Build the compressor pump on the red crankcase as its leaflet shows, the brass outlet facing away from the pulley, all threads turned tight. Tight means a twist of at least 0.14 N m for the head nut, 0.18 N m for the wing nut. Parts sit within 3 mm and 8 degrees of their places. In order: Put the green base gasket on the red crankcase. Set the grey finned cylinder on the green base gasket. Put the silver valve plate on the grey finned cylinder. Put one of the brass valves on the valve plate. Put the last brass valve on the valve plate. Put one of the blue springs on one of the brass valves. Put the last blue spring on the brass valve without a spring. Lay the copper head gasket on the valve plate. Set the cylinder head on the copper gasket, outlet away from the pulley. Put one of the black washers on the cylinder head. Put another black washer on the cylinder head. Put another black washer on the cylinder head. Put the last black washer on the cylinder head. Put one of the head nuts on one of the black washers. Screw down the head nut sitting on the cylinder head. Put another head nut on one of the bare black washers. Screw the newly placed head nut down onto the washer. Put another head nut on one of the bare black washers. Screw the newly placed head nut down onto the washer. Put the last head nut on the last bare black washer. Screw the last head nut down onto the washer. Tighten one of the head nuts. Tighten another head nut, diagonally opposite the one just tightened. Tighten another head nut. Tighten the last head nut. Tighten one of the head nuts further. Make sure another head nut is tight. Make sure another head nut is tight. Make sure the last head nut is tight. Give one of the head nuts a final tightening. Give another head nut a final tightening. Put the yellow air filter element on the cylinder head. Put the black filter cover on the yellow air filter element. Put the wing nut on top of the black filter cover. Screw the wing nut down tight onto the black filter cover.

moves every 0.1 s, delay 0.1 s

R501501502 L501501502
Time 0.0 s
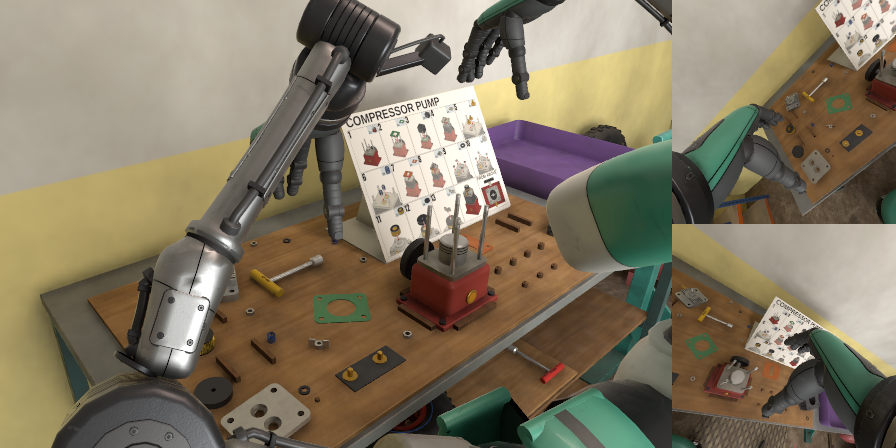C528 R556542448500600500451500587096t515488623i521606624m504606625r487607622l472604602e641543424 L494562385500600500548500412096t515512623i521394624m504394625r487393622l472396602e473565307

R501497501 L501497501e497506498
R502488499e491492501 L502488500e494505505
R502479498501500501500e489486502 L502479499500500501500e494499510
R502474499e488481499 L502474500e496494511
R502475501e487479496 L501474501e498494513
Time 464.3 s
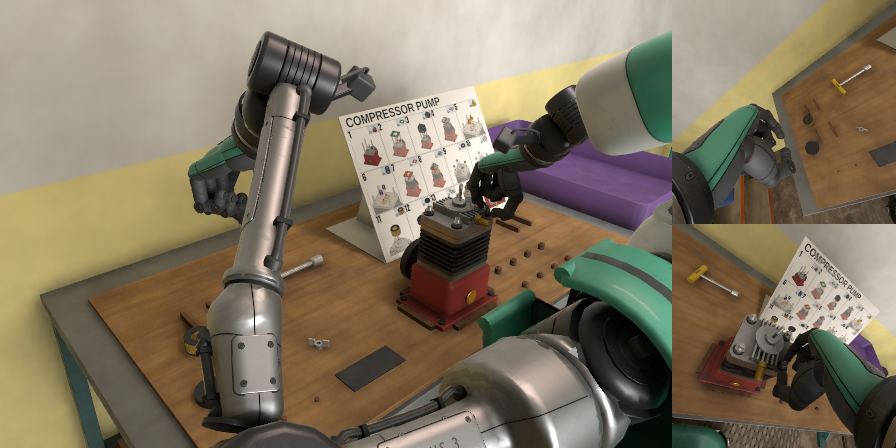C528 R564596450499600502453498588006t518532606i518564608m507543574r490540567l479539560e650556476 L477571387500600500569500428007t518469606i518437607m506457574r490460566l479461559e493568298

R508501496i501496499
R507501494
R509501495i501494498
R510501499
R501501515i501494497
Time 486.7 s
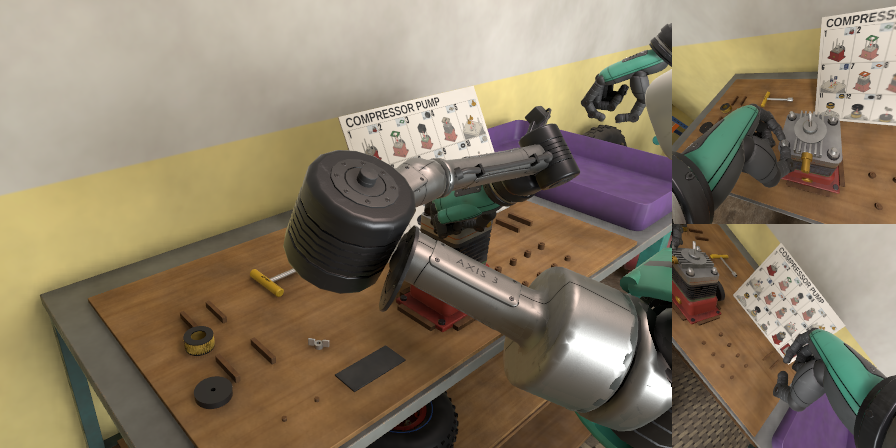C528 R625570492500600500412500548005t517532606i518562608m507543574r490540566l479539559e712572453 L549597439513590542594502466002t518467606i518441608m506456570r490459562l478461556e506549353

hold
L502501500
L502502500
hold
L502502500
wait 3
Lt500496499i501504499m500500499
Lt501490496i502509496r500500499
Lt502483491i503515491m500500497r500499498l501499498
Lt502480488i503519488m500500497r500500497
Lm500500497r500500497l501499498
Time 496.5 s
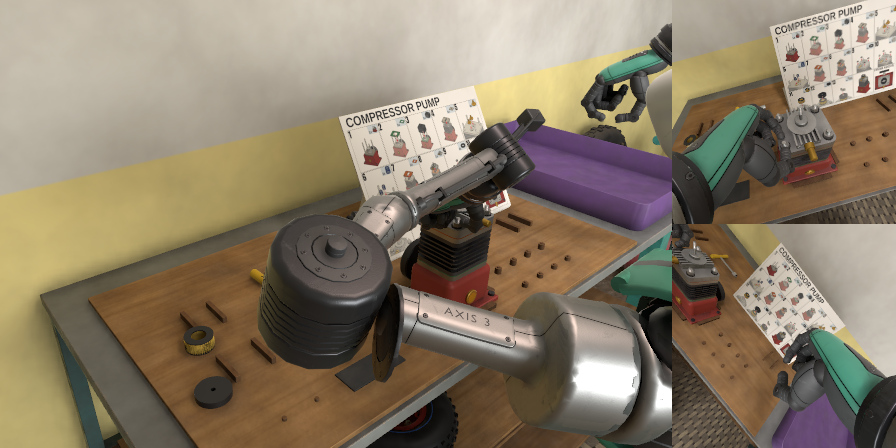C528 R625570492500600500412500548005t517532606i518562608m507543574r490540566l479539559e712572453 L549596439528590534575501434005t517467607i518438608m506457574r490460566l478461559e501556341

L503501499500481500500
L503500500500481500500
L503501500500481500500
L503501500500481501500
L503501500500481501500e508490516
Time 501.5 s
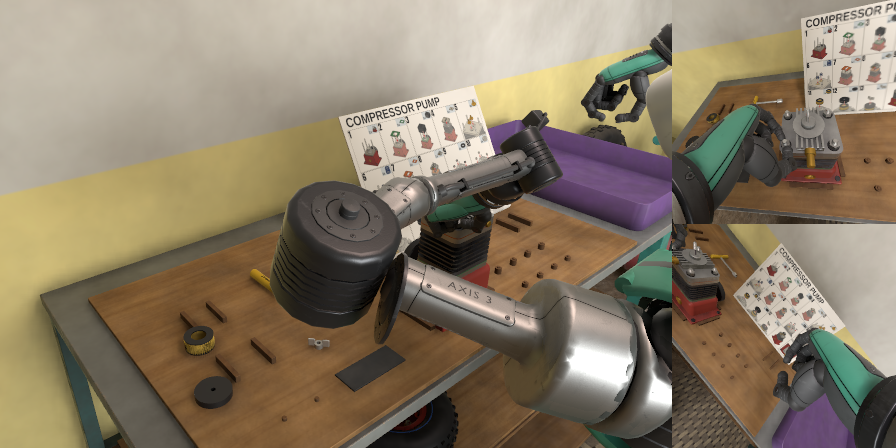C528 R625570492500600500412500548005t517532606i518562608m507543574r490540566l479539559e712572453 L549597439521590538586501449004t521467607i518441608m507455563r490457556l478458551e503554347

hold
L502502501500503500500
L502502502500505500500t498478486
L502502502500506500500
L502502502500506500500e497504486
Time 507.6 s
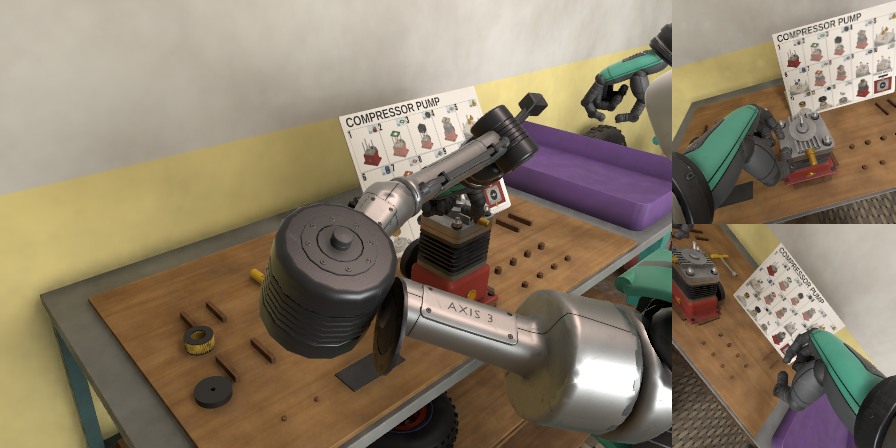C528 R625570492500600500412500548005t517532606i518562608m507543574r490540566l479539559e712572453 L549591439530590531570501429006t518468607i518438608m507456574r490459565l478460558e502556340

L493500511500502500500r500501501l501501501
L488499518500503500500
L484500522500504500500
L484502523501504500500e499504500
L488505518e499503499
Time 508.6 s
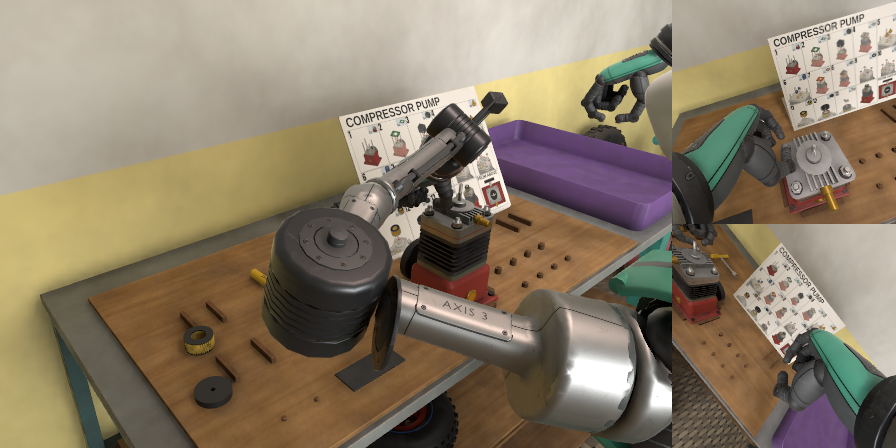C528 R625570492500600500412500548005t517532606i518562608m507543574r490540566l479539559e712572453 L540593450532590530566502425006t518468607i518438608m507456574r490460566l479461560e501558343

hold
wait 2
L501505500
L501509500
L501511500499500501500
L502509500
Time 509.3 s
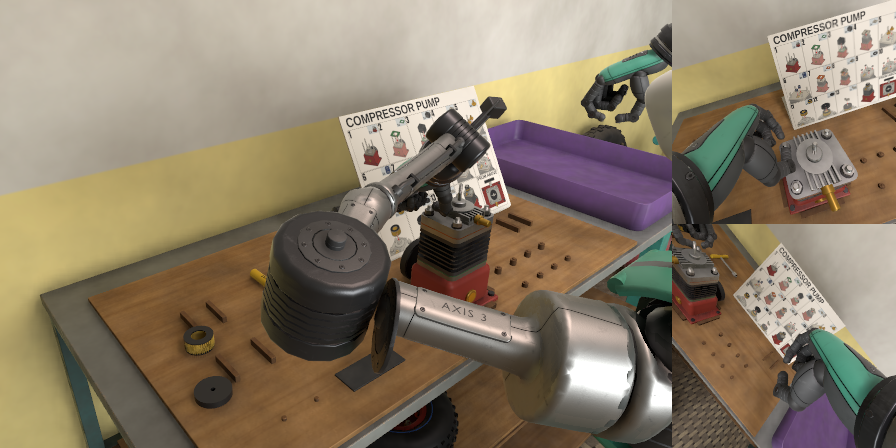C528 R625570492500600500412500548005t517532606i518562608m507543574r490540566l479539559e712572453 L540595450532590530566501425006t518468607i518438608m507456574r490460566l479461560e501559343

L502506500
hold
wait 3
Lt499495499i500505500
hold
Lt500498500i501505500
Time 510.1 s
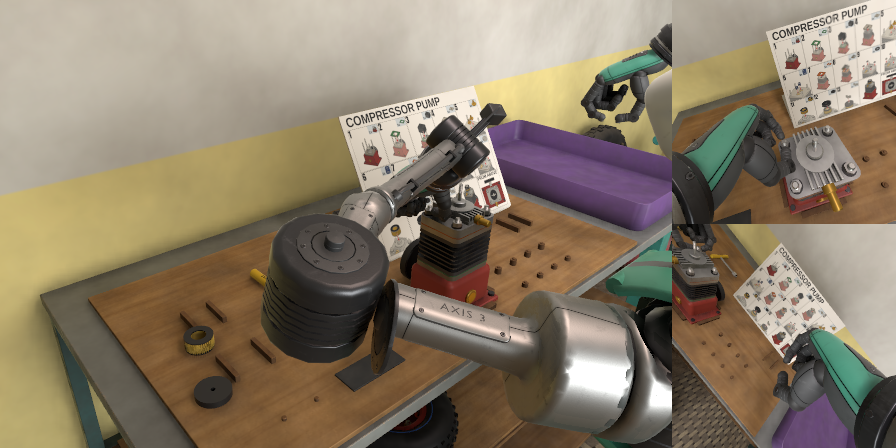C528 R625570492500600500412500548005t517532606i518562608m507543574r490540566l479539559e712572453 L540597450531590530566502425003t518466607i518440608m507456574r490460566l479461560e501560343

Lt500500499i500501499
Lt500499498i500502498m500500498r500500498l500500498
Lt500498498m500500497r500500497
Li500502499m500500497l500500498
Lm500500497r500499498l500499498
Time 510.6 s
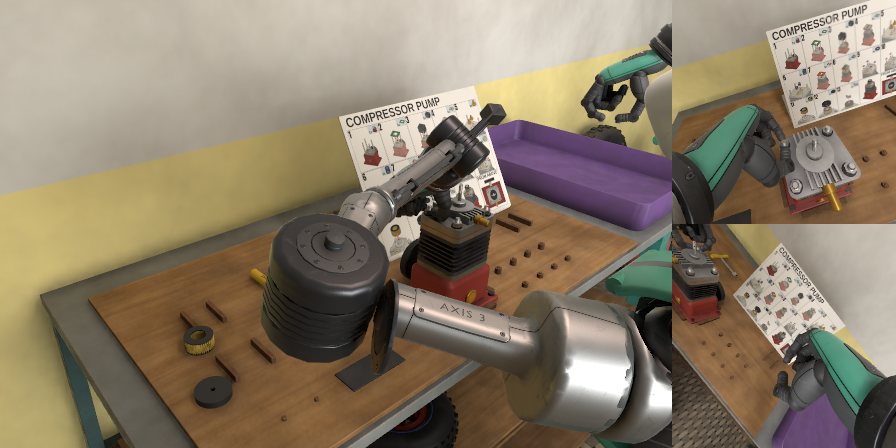C528 R625570492500600500412500548005t517532606i518562608m507543574r490540566l479539559e712572453 L540597450531590530566502425003t517467606i518441608m507456571r490460563l479461557e501560343

Lr500499498
hold
L502501500
hold
L502502500
hold
L501502500
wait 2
Lt501493497i501506497
Lt502486493i503512493m500500499r500500499l501500499
Lt503480488i504518488m500500497r500499497l500499498
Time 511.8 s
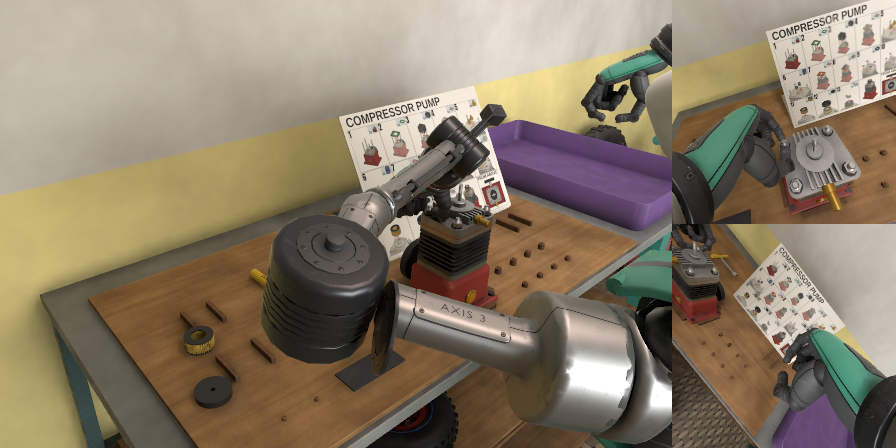C528 R625570492500600500412500548005t517532606i518562608m507543574r490540566l479539559e712572453 L540597450531590530566502425002t518466606i520442607m507456569r490459561l479460556e501560343

Lt502479488i502518488
L502502501m500500497r500500497l500499498
L502502501500501500500m500500497r499499497l500499498
L501502501500505500500i503519488l500499498
L501502501500509500500
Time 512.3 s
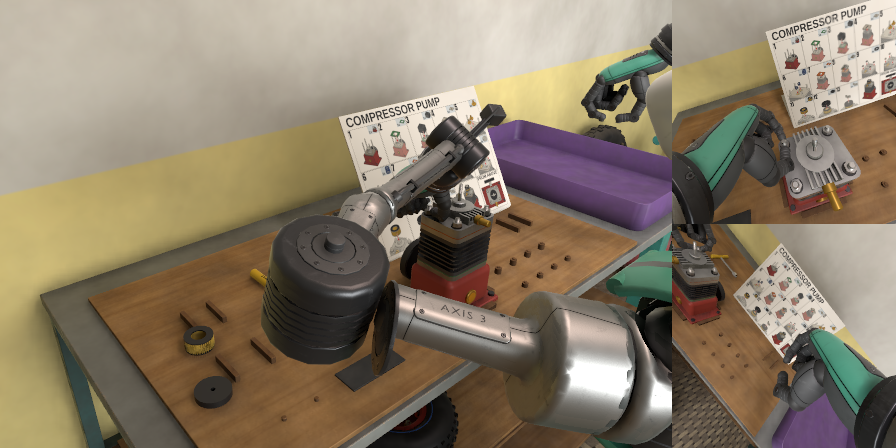C528 R625570492500600500412500548005t517532606i518562608m507543574r490540566l479539559e712572453 L540597450532590529564502423002t518466607i519442608m507456564r490458557l478458552e501560343

L501503501500512500500m500499498r500499499l500500499
L502503501500513500500
L502503501500513500500
L502503501500513500500
L502503501500513500500e499503493
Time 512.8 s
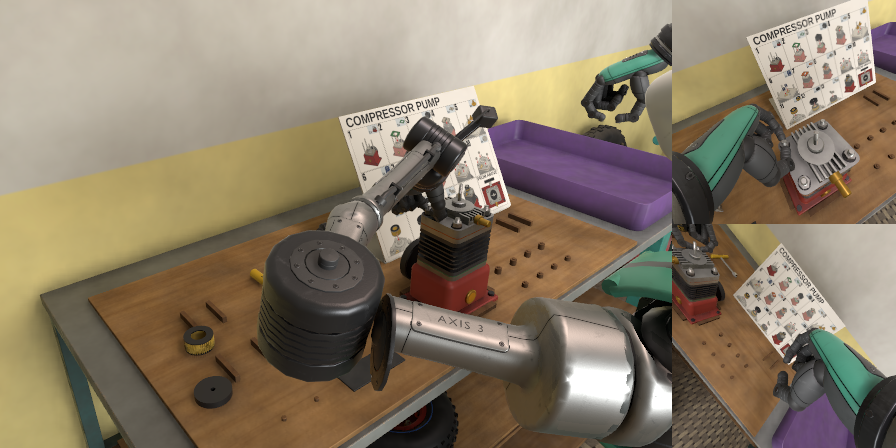C528 R625570492500600500412500548005t517532606i518562608m507543574r490540566l479539559e712572453 L540597450538590522547502412003t518466607i519442608m507455562r490457556l478458551e500563341

L502503501500513500500
L502503501500513500500
L502503501500513500500
L502503501500513501500
L502503501500513501500
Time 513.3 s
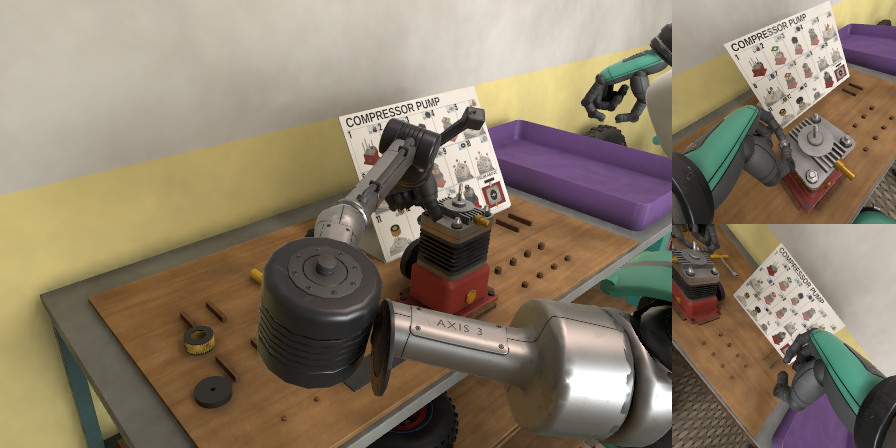C528 R625570492500600500412500548005t517532606i518562608m507543574r490540566l479539559e712572453 L540597450542590513527502404003t519466607i519442608m507455562r490457556l478458551e500564341

L503503500500513500500
L503503500500512500500
L503503500500510500500
L503503500500507500500t501479485i504518488
L503503500500505500500
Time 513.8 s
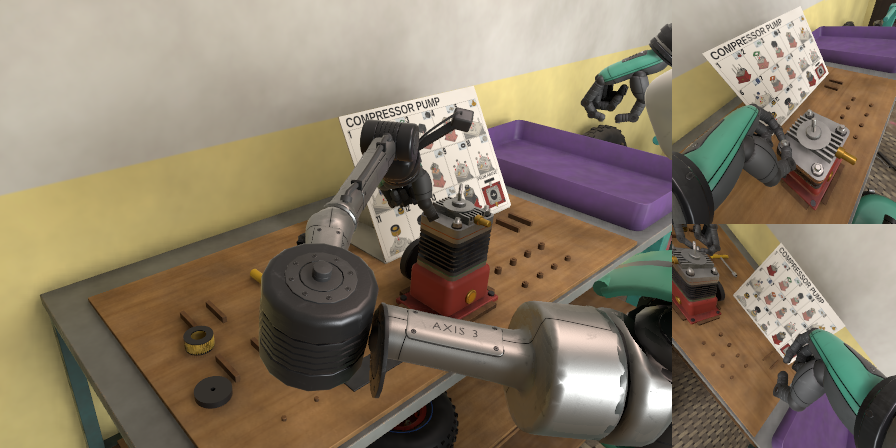C528 R625570492500600500412500548005t517532606i518562608m507543574r490540566l479539559e712572453 L540597450543590506510502400003t520466607i518442607m507455562r490457556l478458551e499566343

L503503500500505500500
L503503500499505500500
L503503500499505501500
L503503500500505501500
L503503499500504500500
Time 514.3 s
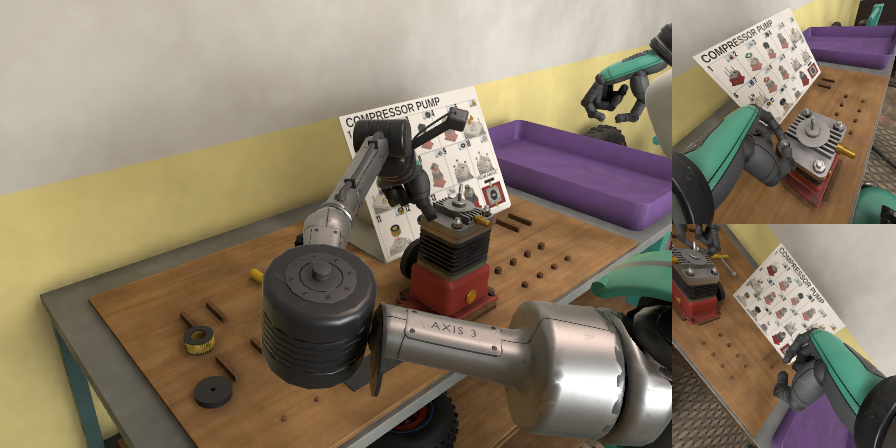C528 R625570492500600500412500548005t517532606i518562608m507543574r490540566l479539559e712572453 L540597450543590502502502400003t520466607i518442607m507455562r490457556l478458551e500567344

L503503499500504500500
L503503500500505500500
L503503500500505500500
L503502500500505500500
hold
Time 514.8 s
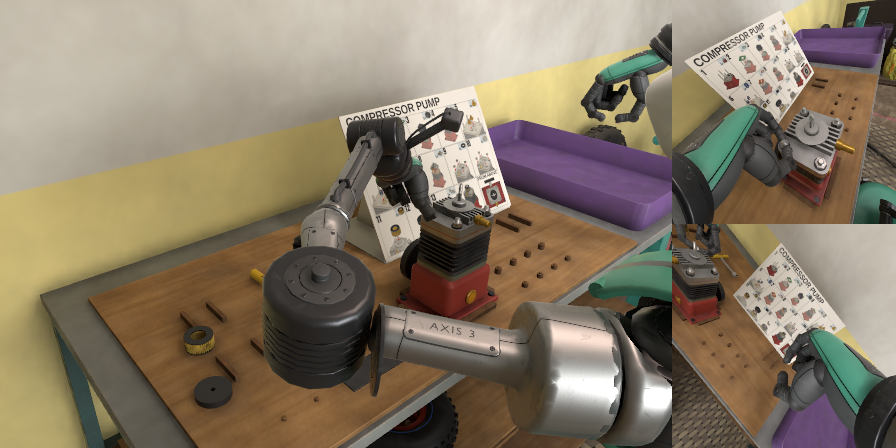C528 R625570492500600500412500548005t517532606i518562608m507543574r490540566l479539559e712572453 L540597450544590500495502400003t521466607i518442607m507455562r490457556l478458551e500569346

hold
hold
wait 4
L503503499500504501500
L503503500499508501500t499478484i504518489
L503503500499510501500
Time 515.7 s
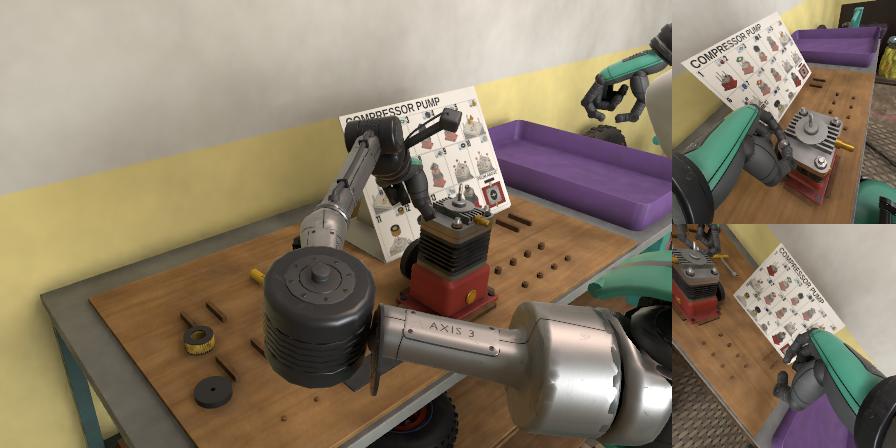C528 R625570492500600500412500548005t517532606i518562608m507543574r490540566l479539559e712572453 L540597450543590498491502400003t521466607i518442607m507455562r490457556l478458551e500569347

L503502500500510500500
L503502500500507500500i504518490
Lt501481489i504518489
hold
hold
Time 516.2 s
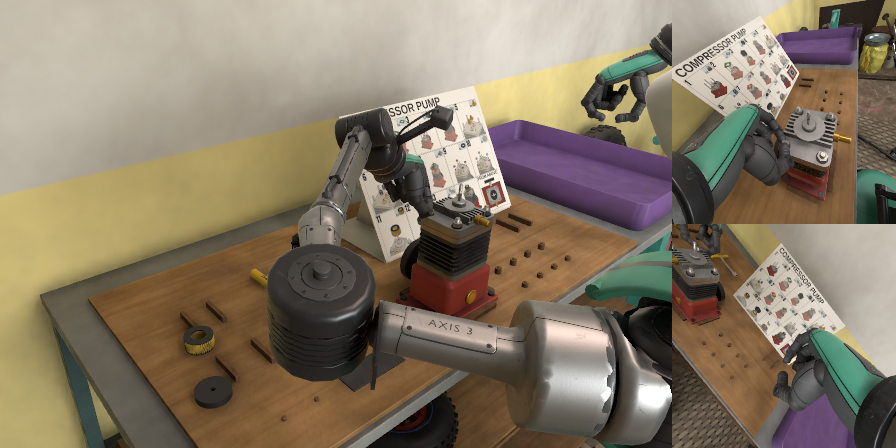C528 R625570492500600500412500548005t517532606i518562608m507543574r490540566l479539559e712572453 L540596450543590493481502402000t519462605i519445607m507455562r490457556l478458551e500570349

Li504517488
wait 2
L504505500500502500500
L504505500500503500500
L504506500499504500500
L504506500499504500500
hold
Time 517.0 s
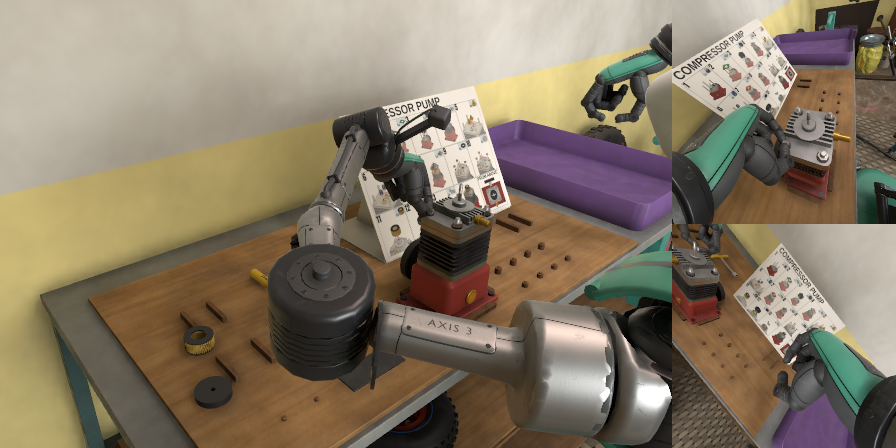C528 R625570492500600500412500548005t517532606i518562608m507543574r490540566l479539559e712572453 L540596450543590492477502403000t519462605i519445607m507455562r490457556l477458551e500570351

hold
hold
L502501500500500500500
hold
L502501500
hold
L502501500
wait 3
Lt501486492i503512493
Lt500496498i501504498
Lt500501500i500499500
Lt500502500
Lt500503500i500497500
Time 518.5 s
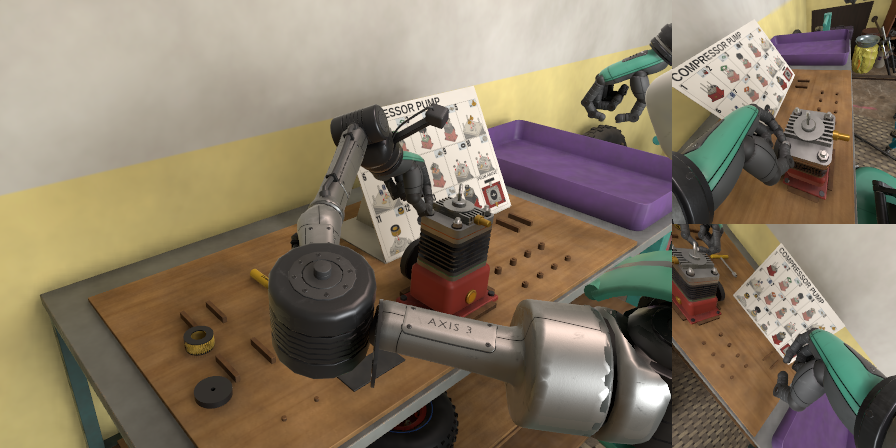C528 R625570492500600500412500548005t517532606i518562608m507543574r490540566l479539559e712572453 L540596450543590491476502403000t519464605i519444607m507455562r490457556l478458551e500571351

Lt500504500
Lt499505501i499496500
Lt499504501i499496500m500500501
Li499496501
Lt500503502i500499501
Lt500500501
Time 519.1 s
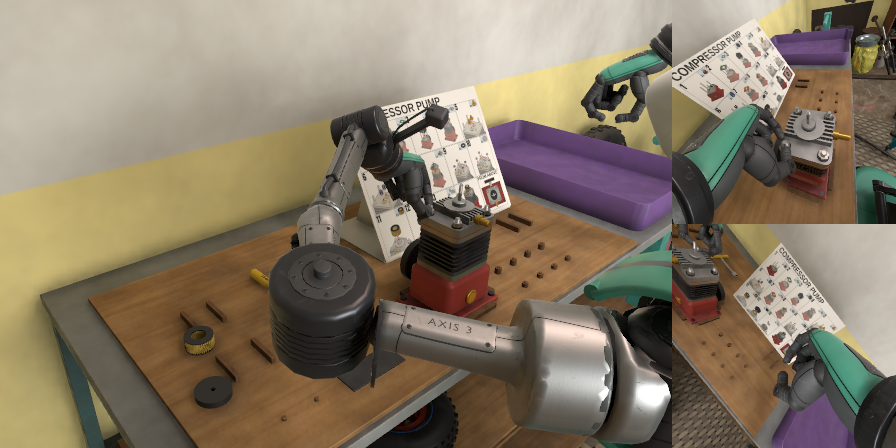C528 R625570492500600500412500548005t517532606i518562608m507543574r490540566l479539559e712572453 L540596450543590491476502403006t519469606i518439608m507455563r490457556l478458551e500571351

Lt500499500
hold
Li500500499
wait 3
L504501499500498501500
L504501499500494501500
L503501499500489501500i500500501
L503501499499484500500
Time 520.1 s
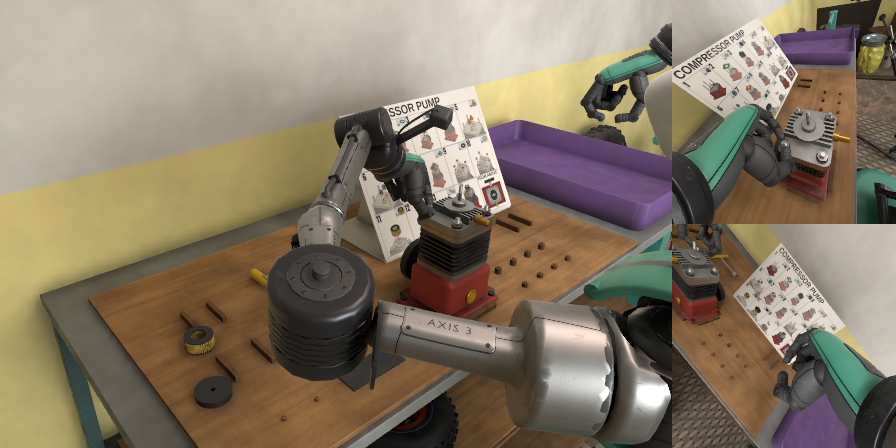C528 R625570492500600500412500548005t517532606i518562608m507543574r490540566l479539559e712572453 L540596450543590495483502401005t519467606i518439607m507455563r490457556l478458551e500570349

L502501498500481500500
L502501498500480500500
L502501499500479500500m500501501r500501502l500501501
L502501499500479500500m500501505r500502503l501502503
L502501499500479501500t499500500m500500506r500502507l501503504e500491488
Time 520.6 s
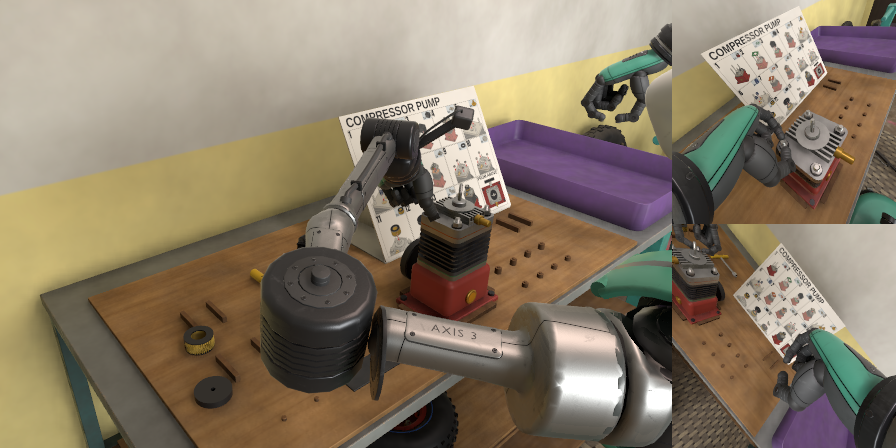C528 R625570492500600500412500548005t517532606i518562608m507543574r490540566l479539559e712572453 L541596450543590509518501402005t519467606i518439607m507456565r490458558l478459553e499567342

L502501499500479501500i500499500m500500506r500500504l501501505
L502500499500479500500m499500505r500500503
L502500499500479500500r500500502l500500503
L503501499500480500500r500500502
L504501500500480500500m500500502r500500502e502492502
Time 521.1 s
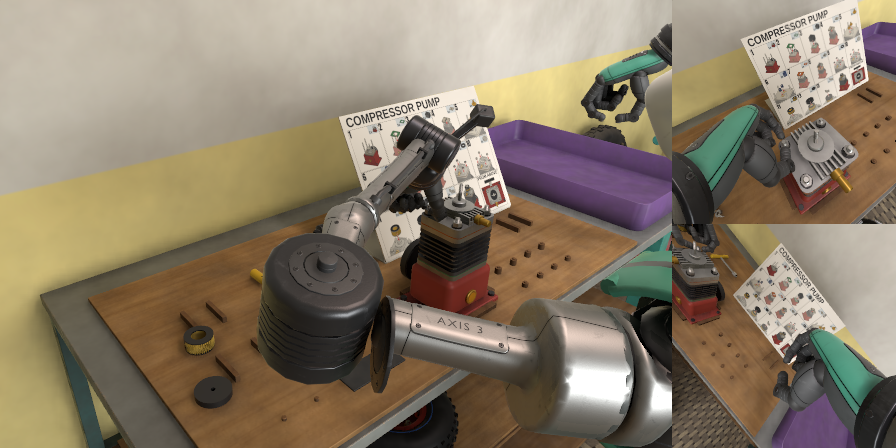C528 R625570492500600500412500548005t517532606i518562608m507543574r490540566l479539559e712572453 L540597450537590524552501414005t518467606i518438608m506456572r490459564l478461558e500562341

L503501500500479500500l501500501
L502500500500481500500r500501501
L503501499500484500500r500501501
L502503500500488500500
L503506500499493501500
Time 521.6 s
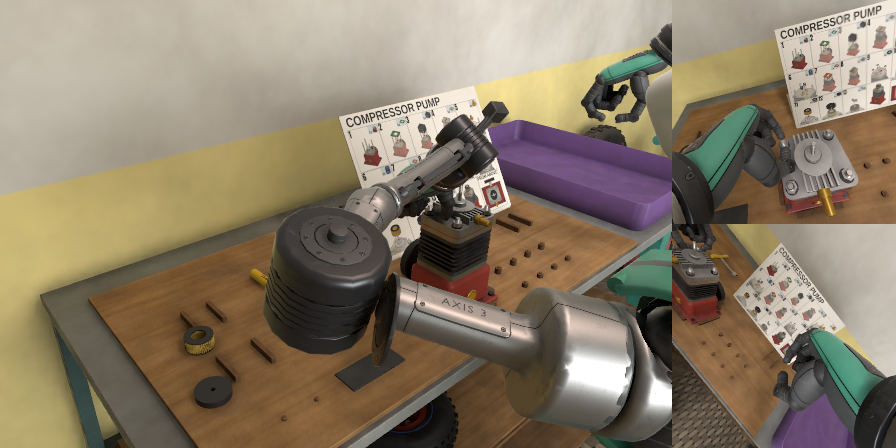C528 R625570492500600500412500548005t517532606i518562608m507543574r490540566l479539559e712572453 L541597450528590534575501434005t518467606i518438608m506456574r490460566l479461559e501558346

L502506500
hold
Lt500501501
Lt499501502
Lt499502502
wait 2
L501503501t499498501i500503500
L499503502t499496501i500505500
Li500502500
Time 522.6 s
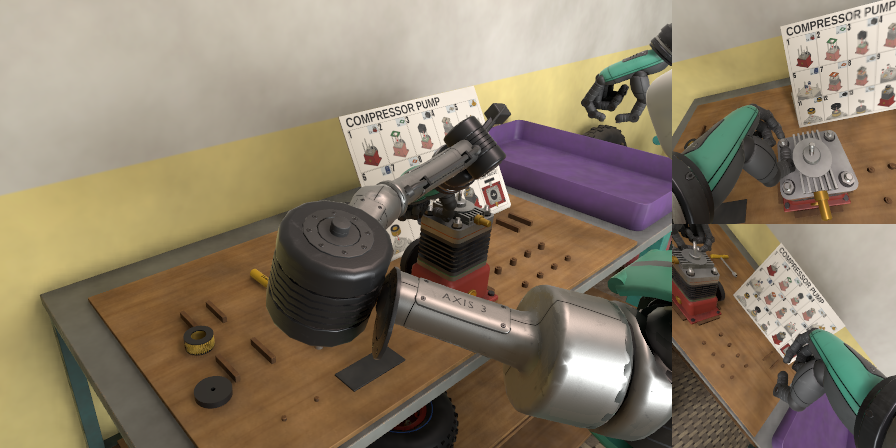C528 R625570492500600500412500548005t517532606i518562608m507543574r490540566l479539559e712572453 L541597450527590533576501436004t518467606i518439608m506456574r490460566l479461559e502558347

Lt499499499i500501499
Lm500500498r500500498l500500498
Lm500500497r500500497
L500504501m500500497l500500498
L500505501m500500498r500500498l500499498
Lm500500498
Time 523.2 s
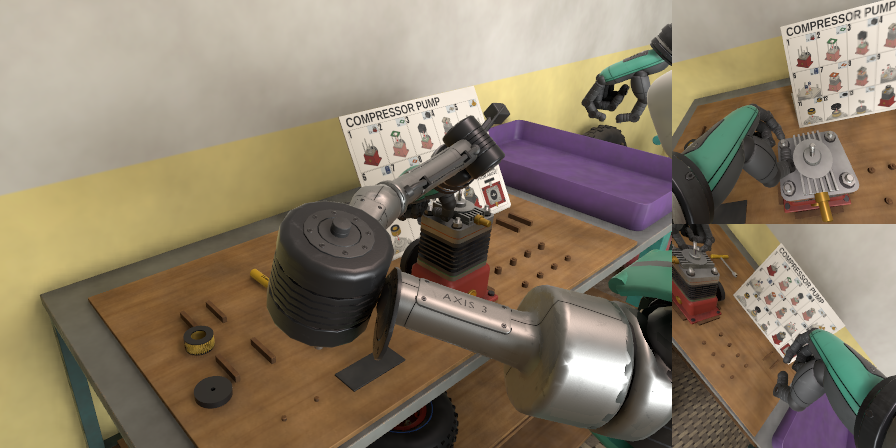C528 R625570492500600500412500548005t517532606i518562608m507543574r490540566l479539559e712572453 L540598450527590534576501435004t518467606i518440608m506456570r490460562l478460556e502558347

hold
L500505502
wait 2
Lt500493498i501505498
Lt500487494i502512494m500500499r500499499l500500499
Lt502480489i504518489m500500497r500499498l500499498
Lr500500497l501499498
Lt501479488i504519488m500500497r500499497l501499498
L500505502500501500500m500500497l500499498
L500506502500505500500r500499498l500500498
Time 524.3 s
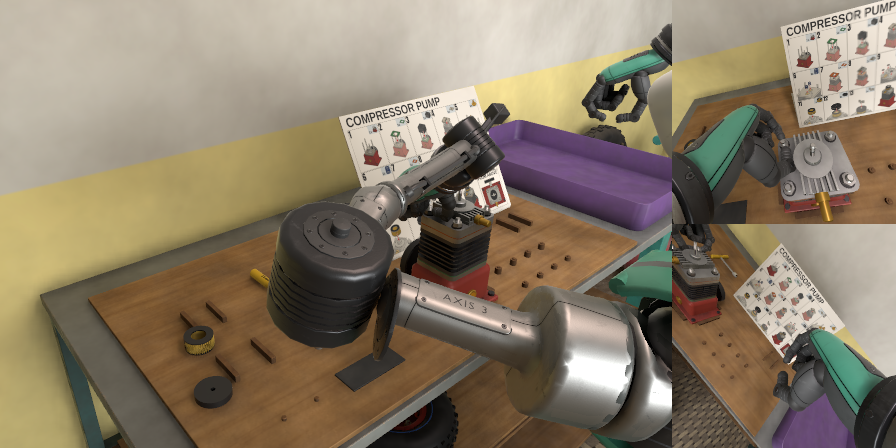C528 R625570492500600500412500548005t517532606i518562608m507543574r490540566l479539559e712572453 L540598450527590534576501435004t519467606i518440608m506456565r490458559l479459553e502558347

L500506502500510500500
L500506502499512500500m500499499r500499498l500500499
L500505502499512500500
L501505502500510500500
L501505502500507500500
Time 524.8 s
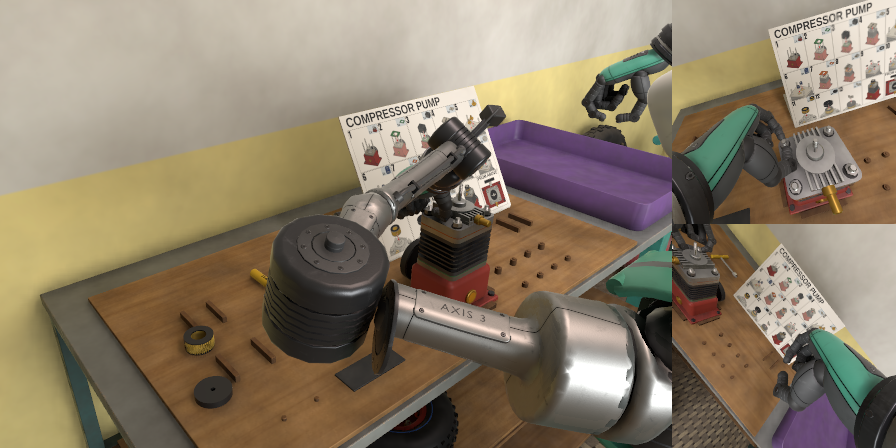C528 R625570492500600500412500548005t517532606i518562608m507543574r490540566l479539559e712572453 L540598450532590529565501424005t521468606i518441608m506455563r490457556l478459551e501561343

L501501501500500500500
hold
hold
hold
Lt499478486
hold
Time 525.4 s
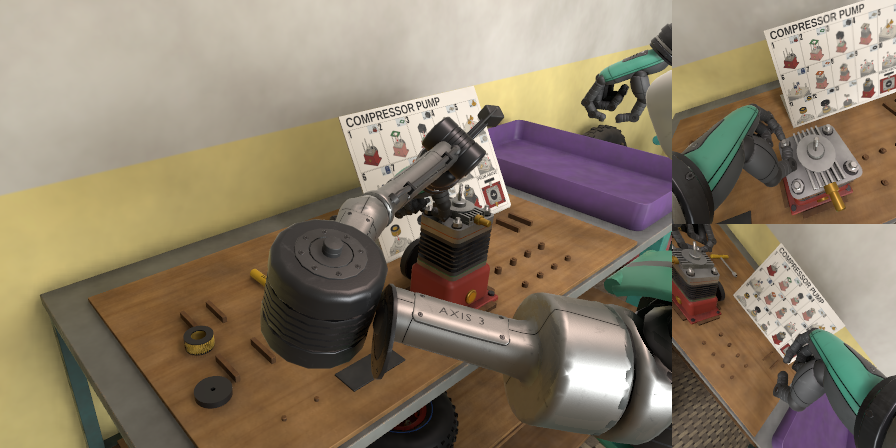C528 R625570492500600500412500548005t517532606i518562608m507543574r490540566l479539559e712572453 L540597450532590529565501424004t521467607i518441608m506455563r490457556l478459551e501561343

L501502501500502500500
L501501501500504500500
L501501501500506500500
L501502501500506500500
L501502501500505500500
hold
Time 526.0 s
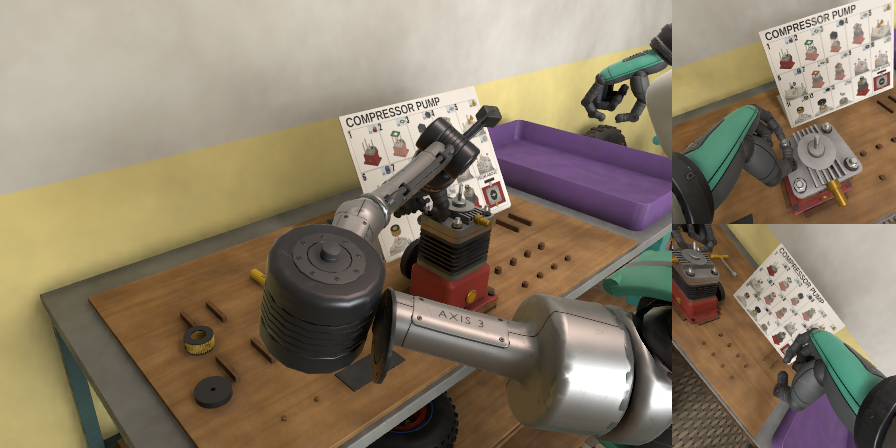C528 R625570492500600500412500548005t517532606i518562608m507543574r490540566l479539559e712572453 L540597450534590527559501420004t521467607i518441608m506455563r490457556l478459551e500562342

hold
Lt499479487i504517489
Lt498489494i502509495
Lt500501500i500501500
Li500499500
Lt500502500i500498500
L502501501t500501500
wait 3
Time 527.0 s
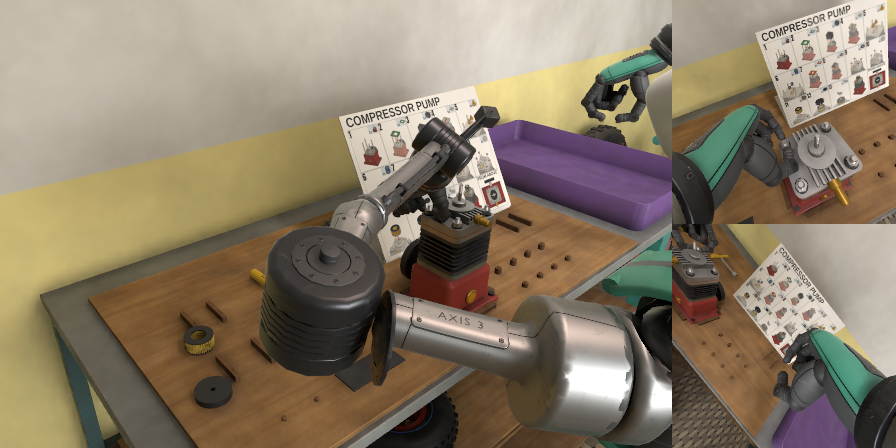C528 R625570492500600500412500548005t517532606i518562608m507543574r490540566l479539559e712572453 L540598451535590526558501419007t522469607i518439608m506455563r490457556l478459551e500562342

L502498500
L502494500
L502488500
L502485500t499499500i500499500m500501503r500501502l500501501
L502486500t497499500m500500506r500502504l500501504
L502491500m500500506r500501503l500501503
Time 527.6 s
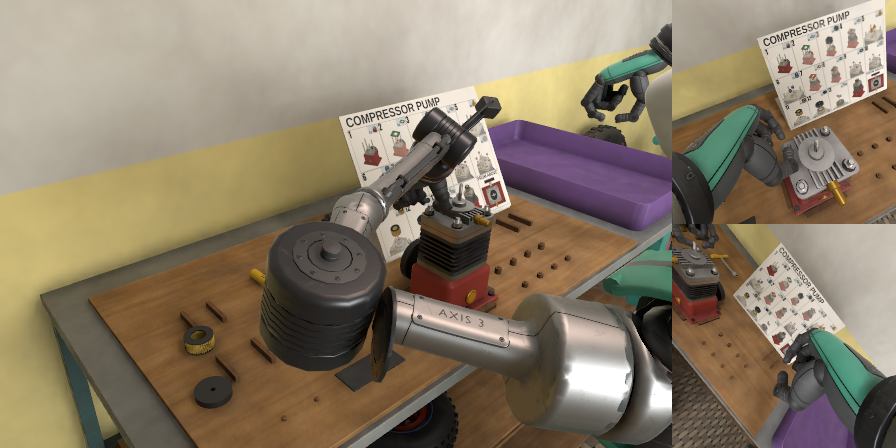C528 R625570492500600500412500548005t517532606i518562608m507543574r490540566l479539559e712572453 L540593451535590526558501419007t521469607i518438608m506456565r490458557l478459552e501560342

L502496500t497499499m500500506r500501506l501501505
Lm500501505l501501504
L502500500r500501505l501501504
Lm500500502l500500502
hold
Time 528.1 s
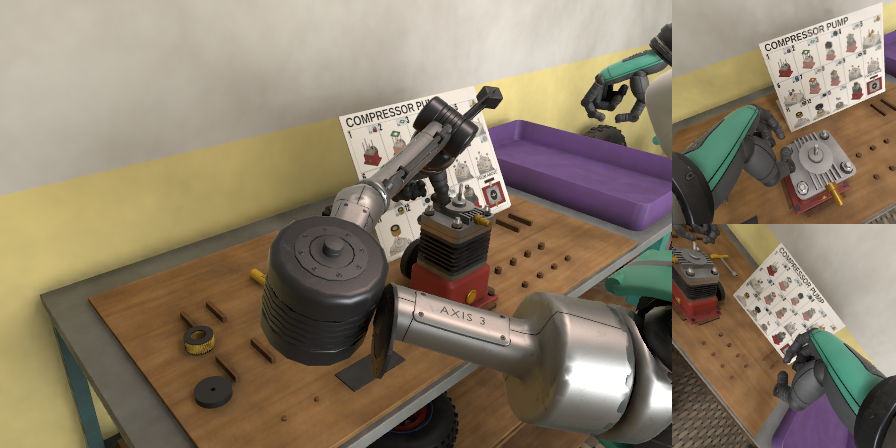C528 R625570492500600500412500548005t517532606i518562608m507543574r490540566l479539559e712572453 L540591451535590526558501419005t518468606i518438608m506457573r490460565l479461559e501560342

R499502498 L500500497500500501500
R495503495499500501500 L497498493499501502500
R486505489498501501500 L490495483498502503500
R476507481497501502500 L482492472497504504500e499502467
R466508475496501503500 L475489463496505506500
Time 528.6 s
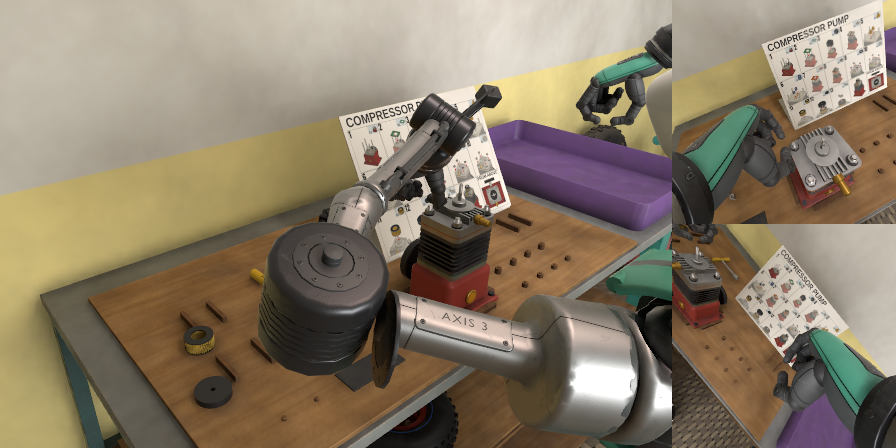C528 R619572488498600497413500549005t517532606i518562608m507543574r490540566l479539559e710572455 L535589444532592523556501417005t518468606i518438608m506456574r490460566l478461559e500560336

R460509470495501504500 L472487457495506507500
R457511469494502504500 L471487454495506507500
R457511469494502504500 L470486454495506507500
R457510469495502504500 L469486454495507508500
R457510469495502504500 L470486454495507508500
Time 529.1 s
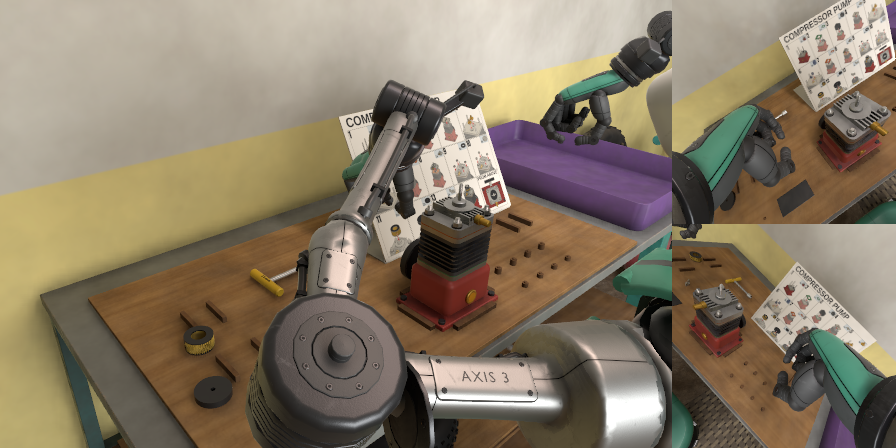C528 R597576472493599488414500552005t517532606i518562608m507543574r490540566l479539559e700569463 L519582422522597514547502412005t518468606i518438608m506456574r490460566l478461559e502563315

R457512469494502505500e463491523 L470486454495506508500
R457514470493502506500 L470486454495506508500
R458516472491502507500 L469486454495506508500
R458519474490503508500 L470486454495506508500
R461522477489504508500 L471487455496506508500
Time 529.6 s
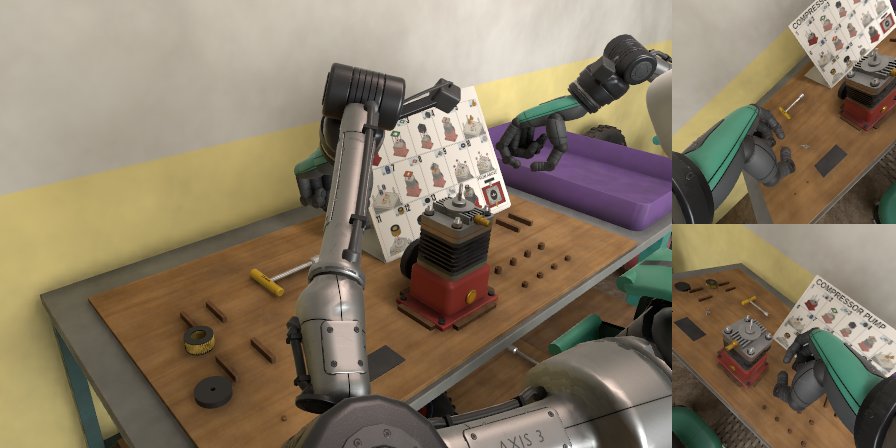C528 R574583457483595476417499555005t517532606i518562608m507543574r490540566l479539559e685568471 L503575398509599505537501407005t518468606i518438608m506456574r490460566l478461559e508569299

R464522479489504508500 L473488458496506507500
R474521485491503507500 L478490466497505506500
R487518492 L486493477497503504500
R497513499 L494496488498502503500
R501506501500500502500 L499498496
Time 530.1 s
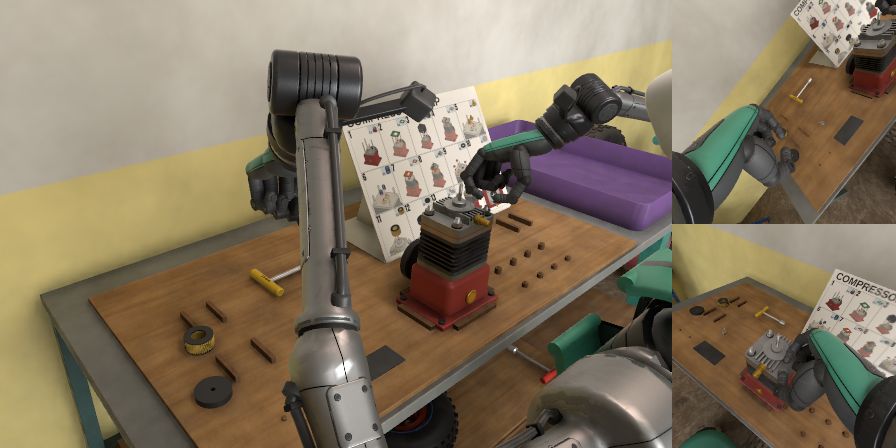C528 R562592449474590466419499559005t517532606i518562608m507543574r490540566l479539559e678572474 L492571383500600500530500405005t518468606i518438608m506456574r490460566l478461559e511571293

R502502501e494498502
Re492497502
hold
hold
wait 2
R503504501
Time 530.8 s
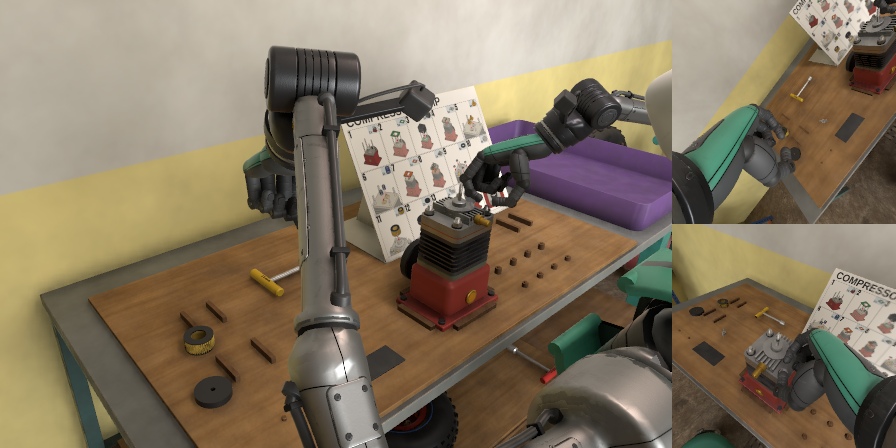C528 R562593449473590466419498559005t517532606i518562608m507543574r490540566l479539559e678572474 L492570383500600500530500405005t518468606i518438608m506456574r490460566l478461559e511571293

R503508502499500499500
R503510501
R502509501
R502507500
Ri500499500 L502500499
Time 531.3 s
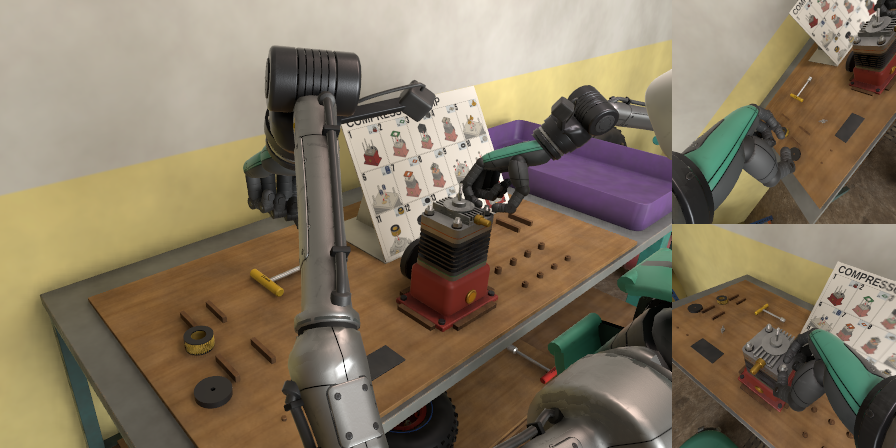C528 R562596450474590465419499559005t517532606i518562608m507543574r490540566l479539559e679573474 L492570383500600500530500404005t518468606i518438608m506456574r490460566l478461559e511571293

hold
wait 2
Rt500504501i500495500
R501500500
Ri501495500
Rt500500499i500498499
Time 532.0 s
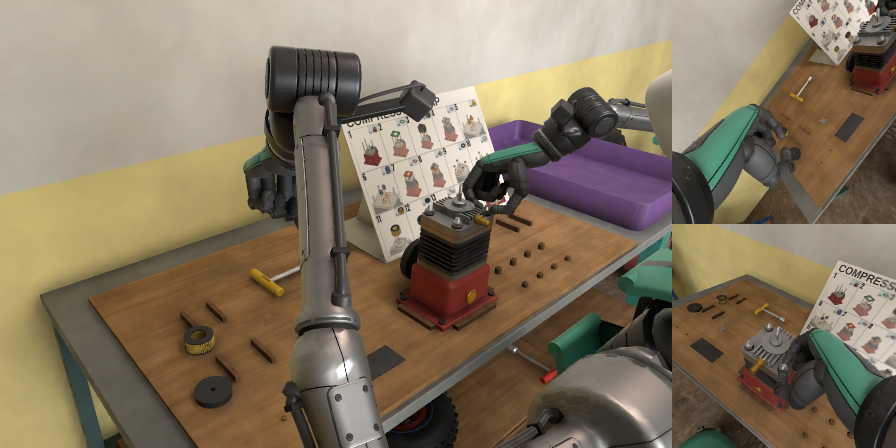C528 R562596450474590465419499559002t517534607i518559609m507543574r490540566l479539559e679573474 L492570383500600500530500405005t518468606i518438608m506456574r490460566l478461559e511572293

R501501499t501500498m500500498r500501498l500501498
Rm500500497r500500497
Rr500500497
Rt500502500i500498499m500500497r500501498l500500498
Rr500501498
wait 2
R502502499
